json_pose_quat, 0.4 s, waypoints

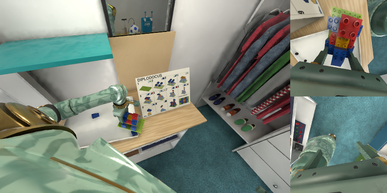R 246 -329 -4, 0 0 -100, 0 -100 0, 110. L 319 316 121, 1 1 -100, -97 -26 -1, 62. Base. Head 31 47. Camera 111 41 646, 58 35 -73, 51 -86 0
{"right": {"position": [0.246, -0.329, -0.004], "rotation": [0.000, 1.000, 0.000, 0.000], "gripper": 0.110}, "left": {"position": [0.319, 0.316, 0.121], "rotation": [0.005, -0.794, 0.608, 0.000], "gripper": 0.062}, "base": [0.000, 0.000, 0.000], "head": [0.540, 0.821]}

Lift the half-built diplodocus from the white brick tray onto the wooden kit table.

{"left": {"position": [0.360, 0.225, 0.110], "rotation": [0.000, -0.860, 0.510, -0.003], "gripper": 0.052}, "head": [0.538, 0.821]}
